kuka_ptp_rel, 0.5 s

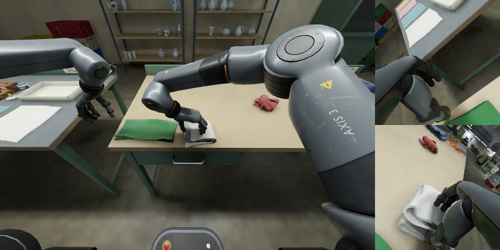R joints 114 24 -107 76 -80 104 -31, 511 -20 836, 5 -11 -99, 10 -99 12, 55, tips 17 11 124, 27 82 125, 6 82 124, -16 82 121. L joints 113 84 -111 95 -93 93 -67, 534 356 894, 0 -14 -99, -5 -99 14, 54, tips 17 -11 124, 27 -82 125, 6 -82 124, -16 -82 121. Torso joints 481. Base. Head 0 45. Camera 131 0 1238, 71 0 -71, 0 -100 0

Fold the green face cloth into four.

R: PTP_REL {A1 -0.18, A2 -1.33, A3 1.67, A4 -1.92, A5 1.16, A6 -0.30, A7 0.09}
R: GRIP(54.5)
L: GRIP(54.3)
